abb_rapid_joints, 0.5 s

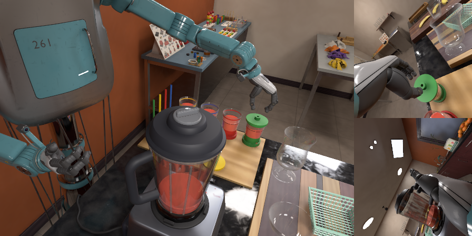R joints -15 13 -24 98 19 39 90, 382 -105 298, 46 73 51, 82 -57 8, 0, tips 65 95 80, 23 80 105, 5 84 111. L joints 40 52 -39 66 38 -55 40, 543 521 178, 0 0 -100, -87 -50 0, 35, tips 15 -22 124, 21 -72 125, 4 -72 125. Torso joints 570. Base. Camera 793 -310 651, -51 65 -56, 76 64 5
T_ROB_R: MoveAbsJ [-14.8,12.6,-24.0,98.4,19.2,39.2,89.9], vmax, fine, tool0;
T_ROB_R: g_MoveTo 0.0;
T_ROB_R: Set_thumb [64.5,95.5,79.7];
T_ROB_R: Set_index [23.3,80.4,105.2];
T_ROB_R: Set_middle [5.0,84.2,110.8];
T_ROB_L: MoveAbsJ [40.0,51.9,-38.8,66.3,37.8,-54.8,40.4], vmax, fine, tool0;
T_ROB_L: g_MoveTo 35.4;
T_ROB_L: Set_thumb [14.9,-21.7,123.9];
T_ROB_L: Set_index [21.0,-71.9,125.1];
T_ROB_L: Set_middle [4.1,-72.2,124.7];
Set_torso [569.8];
Set_base [0.0,0.0,0.0];

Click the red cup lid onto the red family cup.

T_ROB_R: MoveAbsJ [-14.8,12.6,-24.0,98.3,19.2,39.2,89.9], vmax, fine, tool0;
T_ROB_R: Set_thumb [63.9,95.7,79.6];
T_ROB_R: Set_index [23.4,80.4,105.3];
T_ROB_R: Set_middle [4.9,84.8,110.7];
T_ROB_L: MoveAbsJ [39.3,60.6,-37.2,80.5,49.5,-58.2,29.5], vmax, fine, tool0;
T_ROB_L: g_MoveTo 36.2;
T_ROB_L: Set_thumb [15.0,-20.8,123.9];
T_ROB_L: Set_index [21.0,-72.3,125.1];
T_ROB_L: Set_middle [4.1,-72.7,124.6];
